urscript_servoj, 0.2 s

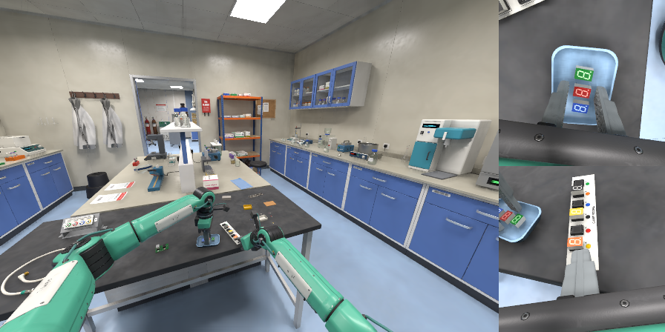R joints 60 -15 -59 54 -126 45 -12, 691 331 21, 34 75 -57, 91 -42 -1, 0. L joints 64 58 -57 84 -105 98 -40, 632 468 22, 1 0 -100, -88 -48 0, 31. Torso joints 564. Camera 140 41 552, 87 39 -29, 41 -91 0
servoj([1.0500, -0.2697, -1.0309, 0.9405, -2.2025, 0.7851, -0.2080]) # right
rq_move(255) # right
servoj([1.1096, 1.0115, -0.9910, 1.4673, -1.8318, 1.7098, -0.7046]) # left
rq_move(184) # left
set_torso([0.564])

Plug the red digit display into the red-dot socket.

servoj([1.0500, -0.2721, -1.0333, 0.9317, -2.2014, 0.7891, -0.2103]) # right
servoj([1.1080, 1.0133, -0.9906, 1.4698, -1.8338, 1.7059, -0.7044]) # left
